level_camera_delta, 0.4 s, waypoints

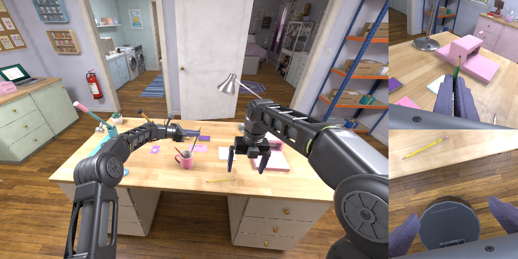R 201 490 433, 0 100 0, 100 0 -9, 110. L 15 517 709, 85 34 40, 42 0 -91, 5. Camera 758, 0 57 82, 100 0 0

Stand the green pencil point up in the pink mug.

R500500500500500500500 L485544492500500500495
